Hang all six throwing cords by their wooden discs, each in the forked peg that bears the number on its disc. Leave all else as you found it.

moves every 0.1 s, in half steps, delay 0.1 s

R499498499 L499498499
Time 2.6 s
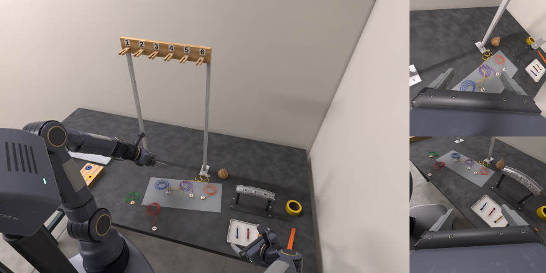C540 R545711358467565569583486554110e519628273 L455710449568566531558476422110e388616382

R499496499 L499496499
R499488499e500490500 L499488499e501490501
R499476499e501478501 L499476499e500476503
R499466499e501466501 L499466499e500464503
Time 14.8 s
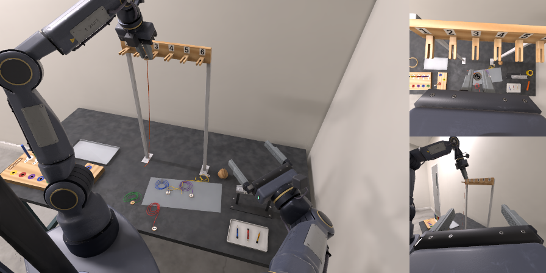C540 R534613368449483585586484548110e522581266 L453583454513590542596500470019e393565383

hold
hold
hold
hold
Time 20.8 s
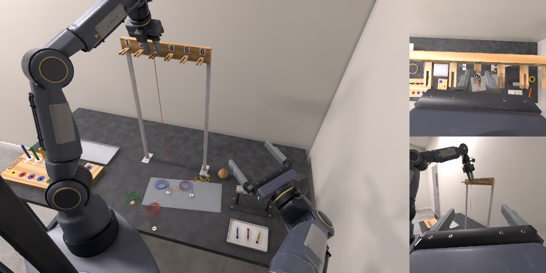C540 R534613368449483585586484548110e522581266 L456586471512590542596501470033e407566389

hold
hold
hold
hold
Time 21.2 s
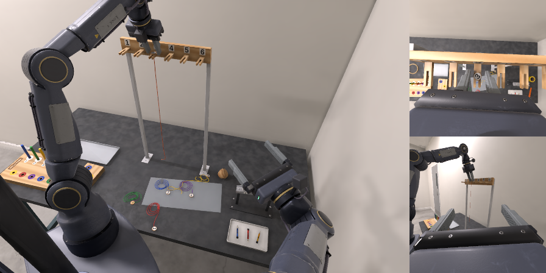C540 R534613368449483585586484548110e522581266 L456586471512590542596501470033e407566389

hold
hold
hold
hold
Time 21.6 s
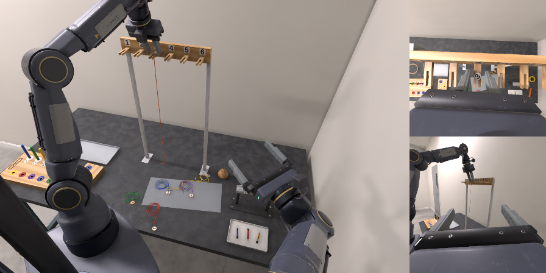C540 R534613368449483585586484548110e522581266 L456586471512590542596501470033e407566389

hold
hold
hold
hold
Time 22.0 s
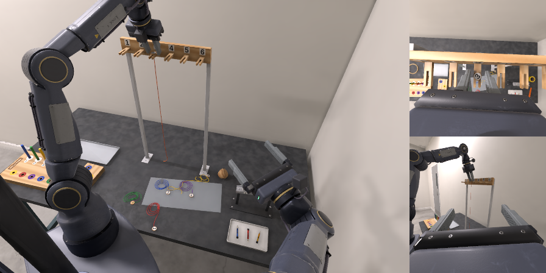C540 R534613368449483585586484548110e522581266 L456586471512590542596501470033e407566389

hold
hold
hold
L494496480
L489494459
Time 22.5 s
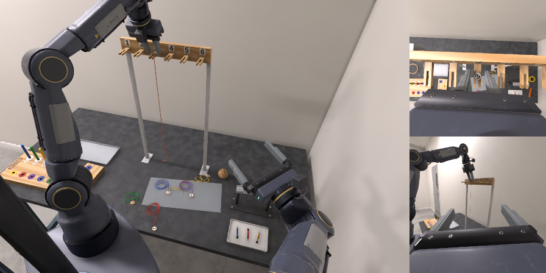C540 R534613368449483585586484548110e522581266 L456586470512590542596501470033e405565388

L486496440
L492504429
L518530434501502499500
L545560444501504499500
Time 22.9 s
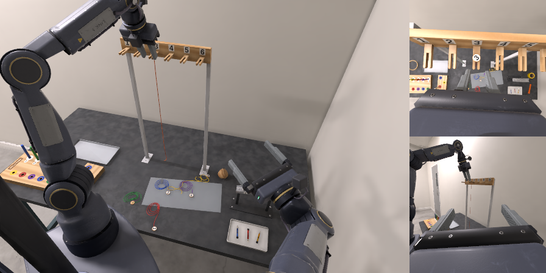C540 R534613368449483585586484548110e522581266 L456588457513589543595500470033e394565384

L561578453504508498500
L563580460504510498500
L557582460506510497500
L555582456506512497500
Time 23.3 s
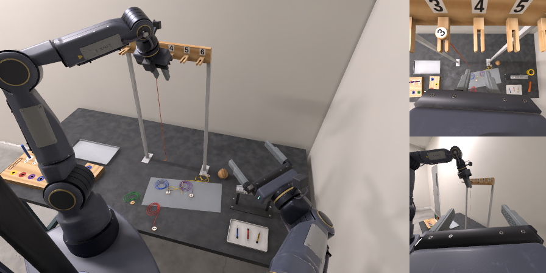C540 R534613368449483585586484548110e522581266 L469605448517588545593501464033e392565383

L550582456507514496500
L550586462507514496500
L550588476505514494500
L552592489507514496500
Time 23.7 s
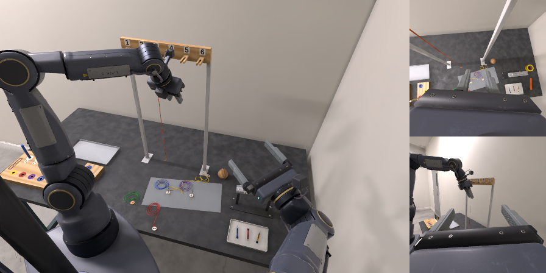C540 R534613368449483585586484548110e522581266 L481624440524585547589500455033e395565383

L551592510507514496500
L552590524507516496500
L551588537505516494500
L546588544507514493500
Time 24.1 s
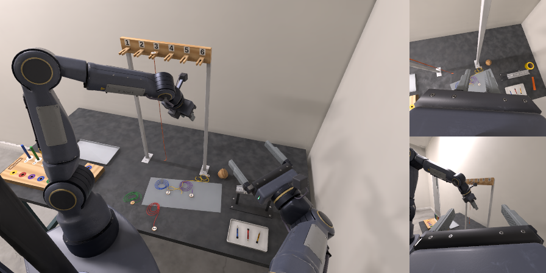C540 R534613368450483585586484548110e522581266 L492644444531582548584500446033e408565386

L544588547508514494500e586514523
L541588544508514494500e588522523
L538592541508514494500e591528526
L533594534507514493500e595536521
